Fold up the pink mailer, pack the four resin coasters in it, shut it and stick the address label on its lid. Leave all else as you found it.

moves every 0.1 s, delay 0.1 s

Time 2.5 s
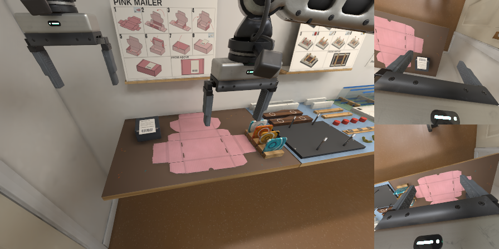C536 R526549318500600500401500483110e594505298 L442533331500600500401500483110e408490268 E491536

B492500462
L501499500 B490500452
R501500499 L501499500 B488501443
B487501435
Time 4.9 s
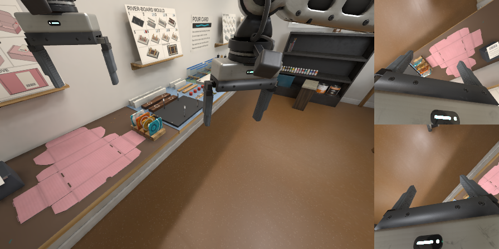C536 R526549318500600500401500483110e594505295 L442532331500600500401500483110e409490267 E491536

B562501510
B566501511
L500501500 B567501512
B565501511
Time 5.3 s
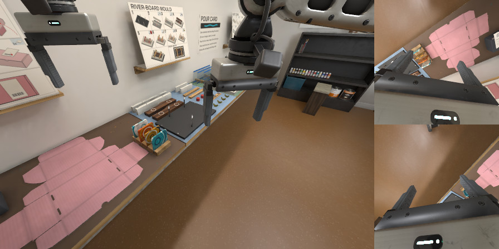C536 R526549318500600500401500483110e594505297 L442532331500600500401500483110e408490269 E491536

B561500510
B555500509
B548500508
B538500507
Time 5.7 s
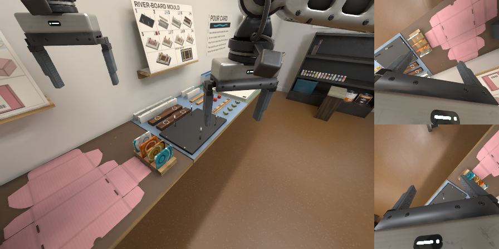C537 R526549318500600500401500483110e594505294 L442533331500600500401500483110e409490266 E491536

B528500505
B516500503
B505500503
B496500509
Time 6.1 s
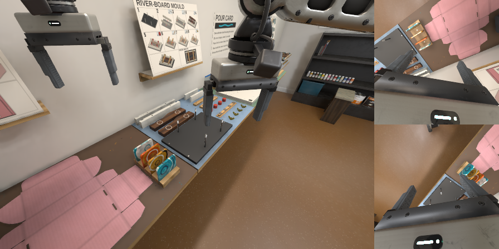C537 R526549318500600500401500483110e594505297 L442533331500600500401500483110e408490268 E491537

B491500520
R499500499 L499499499 B487500533
L498500500 B484500545
L498500499 B480499556
